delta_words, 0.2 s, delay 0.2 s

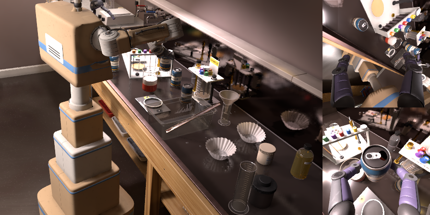R 83 800 1969, 31 59 75, 92 -1 -38, 57, tips 0 -38 146, 0 35 146. L -326 705 2270, 45 85 -29, 84 -50 -18, 126, tips 0 74 146, 0 -74 147. Base. Camera 1059, 3 50 86, 100 -7 0

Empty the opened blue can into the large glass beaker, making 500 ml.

R right 0 close 15t500522495i500468490 L right 0 tipaway 0t500500500i500500500 B519548502
